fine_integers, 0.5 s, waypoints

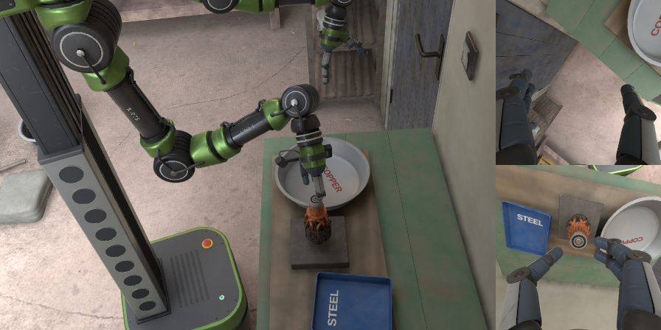R 473 -394 263, 0 0 -100, 6 100 0, 46, tips 0 -32 145, 12 31 147, -12 31 147. L 734 40 255, 27 -6 -96, -94 -25 -24, 126, tips 0 75 145, 12 -74 147, -12 -74 147. Base. Camera 226 -1173 1232, 9 69 -72, 95 -26 -14
47276,-39432,26275,938,31396,-5,4617,0,-3212,14537,1151,3115,14711,-1152,3115,14711,73402,4020,25458,-23679,18446,-3766,12610,0,7518,14543,1151,-7408,14653,-1152,-7408,14653,0,0,0

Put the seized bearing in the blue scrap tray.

47345,-39448,22473,934,31397,-8,4650,0,-3271,14564,1152,3103,14717,-1151,3103,14717,73394,4024,25469,-23678,18446,-3763,12610,0,7519,14542,1151,-7410,14652,-1151,-7410,14652,-16,0,-1
